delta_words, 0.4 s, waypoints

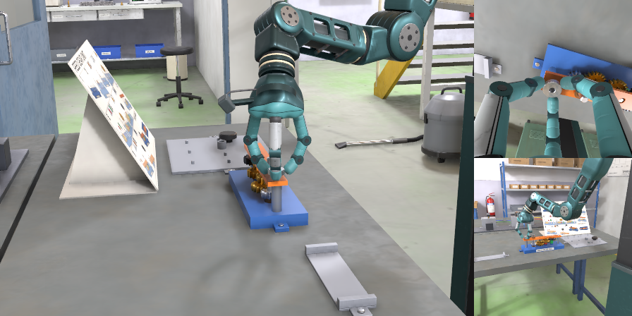R 59 330 1073, -1 100 0, 10 0 100, 28, tips 0 -23 152, 19 11 152, -20 11 152. Camera 429, -1 28 96, 100 2 0

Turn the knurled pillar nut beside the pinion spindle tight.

R left 1 near 1 ccw 49 open 2t500499500i501501500m500500500
